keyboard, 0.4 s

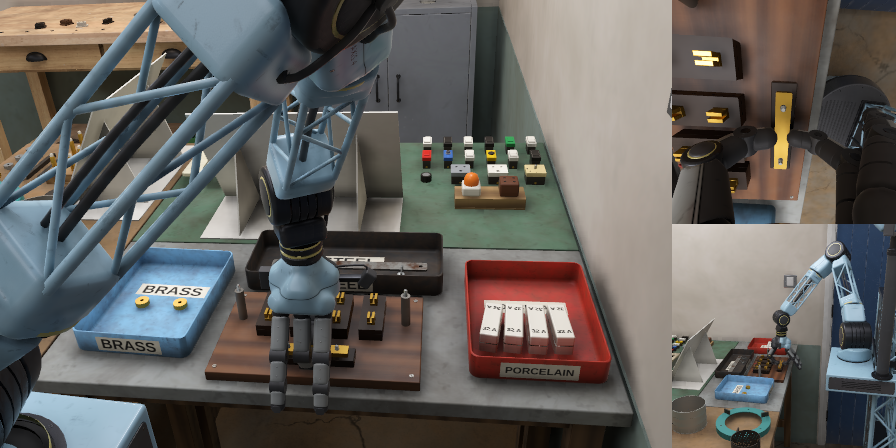R -77 668 771, 0 100 0, -14 0 -99, 11, tips 0 -20 157, 30 108 170, 0 14 160, -30 110 169. Camera 686, -3 50 87, 100 6 0

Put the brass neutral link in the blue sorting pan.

> r10 x11 index 0 -5 2 ring 0 -6 4
